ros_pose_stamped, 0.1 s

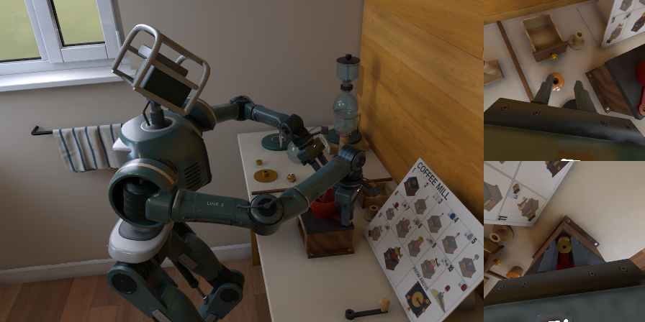R 572 -2 117, 1 0 -100, -38 -92 0, 26. L 511 255 112, 59 -24 -77, -37 -93 1, 40. Base. Camera 485 -1078 933, -17 85 -50, 98 17 -6
right_pose: {position: {x: 0.5719, y: -0.0024, z: 0.1168}, orientation: {x: -0.981, y: 0.196, z: -0.004, w: 0.002}}
right_gripper: {position: 0.0259}
left_pose: {position: {x: 0.5111, y: 0.2549, z: 0.1125}, orientation: {x: 0.925, y: -0.175, z: 0.332, w: 0.067}}
left_gripper: {position: 0.0403}
base: {forward: 0.0000, left: 0.0000, turn_left: 0.000}

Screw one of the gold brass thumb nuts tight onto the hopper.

right_pose: {position: {x: 0.5719, y: -0.0025, z: 0.1168}, orientation: {x: -0.960, y: 0.281, z: -0.004, w: 0.006}}
right_gripper: {position: 0.0155}
left_pose: {position: {x: 0.5109, y: 0.2548, z: 0.1126}, orientation: {x: 0.925, y: -0.175, z: 0.332, w: 0.067}}
base: {forward: -0.0001, left: -0.0001, turn_left: 0.000}
